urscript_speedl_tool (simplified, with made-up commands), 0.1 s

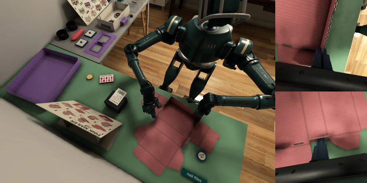R 73 875 278, 23 85 -47, -61 -25 -75, 0. L 353 884 291, 0 100 -3, 63 2 77, 3. Base. Camera 1720, -3 88 47, 100 4 0

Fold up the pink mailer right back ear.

right: speedl(in_tool([0.080, -0.010, 0.071, -0.10, -0.51, -0.02]), a=5)
right: rq_move(255)
left: speedl(in_tool([0.005, 0.073, 0.001, 1.29, -0.05, -0.02]), a=5)
left: rq_move(255)
set_base([0.000, 0.000, 0.00])
